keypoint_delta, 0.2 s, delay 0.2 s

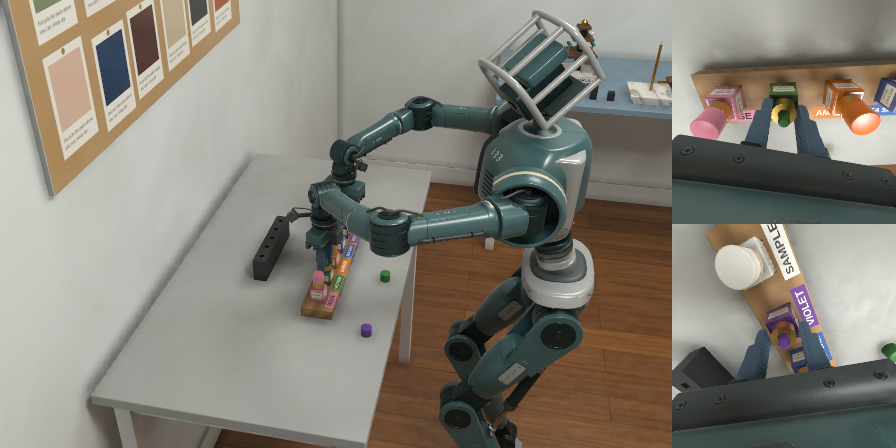R 18 1126 1794, 0 100 0, 91 0 -42, 35. L -33 1126 1576, 0 100 0, 48 0 88, 27. Base. Camera 1208, 0 54 84, 100 0 0

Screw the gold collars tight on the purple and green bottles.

R500500500500500500500500500 L501501500490500474509500526
